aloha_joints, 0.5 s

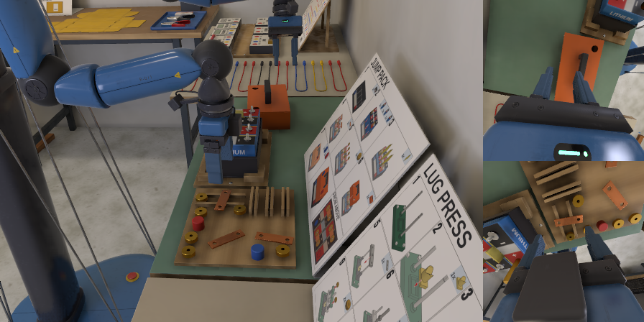R joints 4 4 98 0 -102 9, 459 -239 95, 1 1 -100, -21 -98 -1, 81. L joints 9 37 57 24 -98 81, 636 218 161, -2 -41 -91, -100 4 0, 40. Torso joints 843. Base. Camera 513 -1028 570, -1 86 -51, 100 -1 -4
[0.165, 0.645, 0.994, 0.415, -1.716, 1.414, 0.43, 0.063, 0.065, 1.718, 0.006, -1.777, 0.152, 0.87, 0.843, 0.000, 0.000, 0.000]

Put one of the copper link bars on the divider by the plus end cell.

[0.164, 0.645, 0.994, 0.415, -1.716, 1.415, 0.43, 0.095, 0.062, 1.605, 0.001, -1.667, 0.126, 0.87, 0.843, 0.000, 0.000, 0.000]
